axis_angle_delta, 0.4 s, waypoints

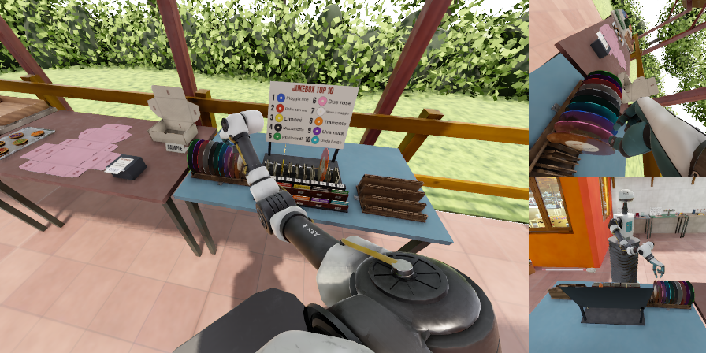R 712 -275 221, 35 -27 -90, 77 62 12, 2, tips 15 34 125, 16 60 125, 7 43 74, -10 40 66, -21 39 60. Base. Head -32 43. Camera 79 -46 680, 60 -38 -70, -52 -85 2

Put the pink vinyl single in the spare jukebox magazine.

position: 0.7 1.2 -1.3; rotation: -0.65 0.70 -0.28 0.5; gripper: 0.2; thumb: 0.0 0.0 0.0; index: 0.0 0.0 0.0; middle: 0.0 0.0 -0.1; ring: 0.0 0.0 0.0; little: 0.0 0.0 0.0
base: 0.0 0.0 0.0
